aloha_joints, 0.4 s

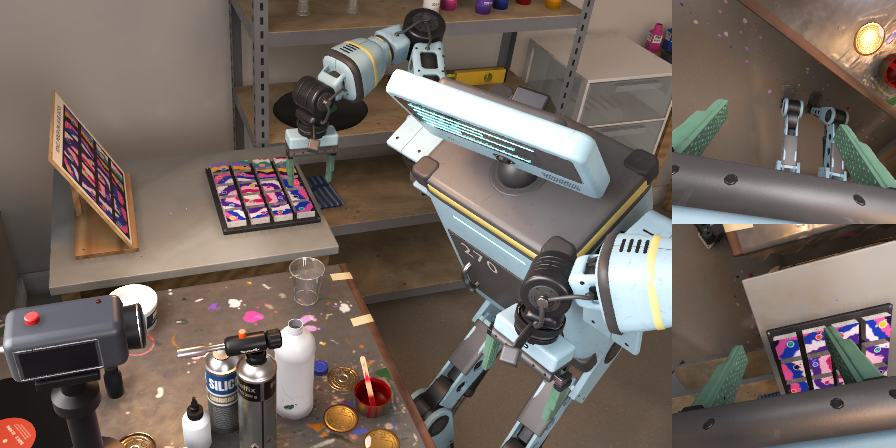R joints 86 138 -61 138 -71 74 -64, 193 -505 166, 0 -2 -100, 93 -36 1, 80. L joints 10 136 39 140 127 -64 65, 324 219 212, 0 -2 -100, 0 -100 2, 110. Torso joints 356. Base. Camera 1027 601 1026, -52 -63 -58, -79 61 5
[0.174, 2.365, 0.681, 2.439, 2.212, -1.124, 1.138, 1.00, 1.493, 2.409, -1.066, 2.416, -1.243, 1.285, -1.125, 0.73, 0.356, 0.000, 0.000, 0.000]

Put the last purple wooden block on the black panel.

[0.175, 2.364, 0.681, 2.439, 2.213, -1.124, 1.137, 1.00, 1.485, 2.399, -1.016, 2.435, -1.213, 1.299, -1.086, 0.73, 0.356, 0.000, 0.000, 0.000]
